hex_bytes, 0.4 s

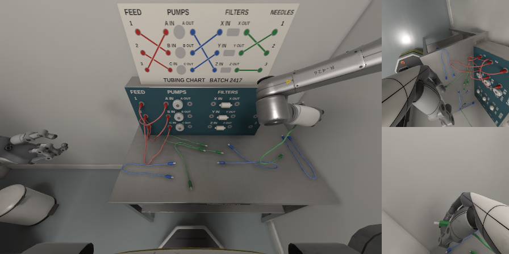R 435 310 400, 49 41 77, 84 1 -54, 2, tips 18 38 122, 19 63 124, 7 49 67, -11 46 60. L -419 326 252, 95 -1 31, -1 -100 0, 17, tips 16 -27 123, 18 -74 124, 7 -47 80, -11 -43 71. Base. Head 0 46. Camera 686, 0 72 69, 100 0 0

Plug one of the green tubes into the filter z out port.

C427E55C882B8227E9FFF800800800800800800800800800800800800800800800800800800D61800800800800800800800800800800800800800800800800800
